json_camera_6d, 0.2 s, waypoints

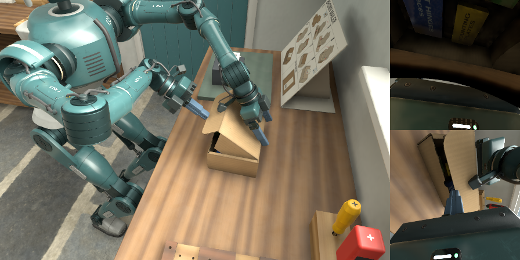R 29 -47 858, 79 57 22, 54 -48 -70, 0. L 219 -2 869, 52 71 48, 28 -67 69, 100. Base. Camera 1430, -4 -73 -69
{"right": {"position": [0.029, -0.047, 0.858], "rotation": [0.292, -0.670, 0.683, 0.535, -0.478, -0.697], "gripper": 0.000}, "left": {"position": [0.219, -0.002, 0.869], "rotation": [-0.808, 0.220, 0.546, 0.281, -0.672, 0.685], "gripper": 0.100}, "base": [0.000, 0.000, 0.000]}

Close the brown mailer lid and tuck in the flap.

{"right": {"position": [0.040, -0.036, 0.864], "rotation": [0.300, -0.668, 0.682, 0.498, -0.500, -0.709], "gripper": 0.000}, "left": {"position": [0.214, 0.001, 0.871], "rotation": [-0.812, 0.202, 0.547, 0.293, -0.670, 0.682], "gripper": 0.100}, "base": [0.000, 0.000, 0.000]}
